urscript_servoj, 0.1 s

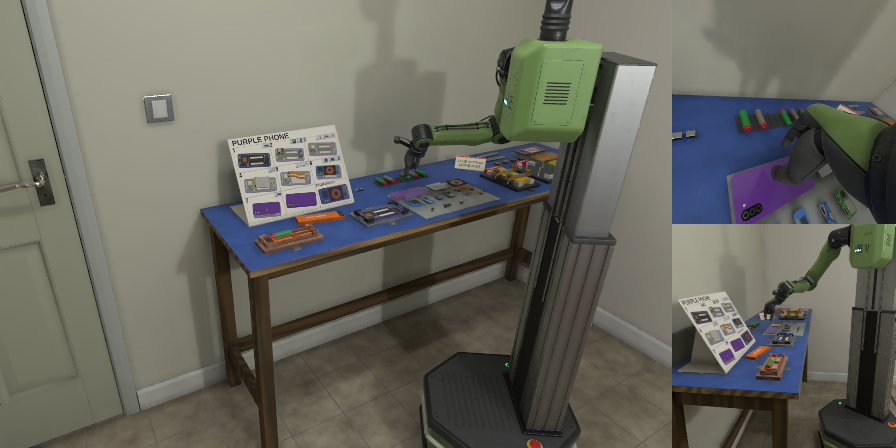R joints -16 43 112 -96 113, 346 -472 89, 18 -8 -98, -13 -99 6, 19, tips 15 24 125, 15 73 126, 6 43 74, -10 40 66. Torso joints 816. Base. Camera 472 1301 722, 7 -90 -44, -100 -8 1
servoj([-0.2784, 0.7575, 1.9480, -1.6751, 1.9729])
rq_move(204)
set_thumb([0.015, 0.024, 0.125])
set_index([0.015, 0.073, 0.126])
set_middle([0.006, 0.043, 0.074])
set_ring([-0.010, 0.040, 0.066])
set_torso([0.816])
set_base([0.000, 0.000, 0.0000])

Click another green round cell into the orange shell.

servoj([-0.2643, 0.7670, 1.9141, -1.6993, 2.0421])
rq_move(202)
set_thumb([0.015, 0.023, 0.125])
set_base([0.000, 0.000, -0.0005])
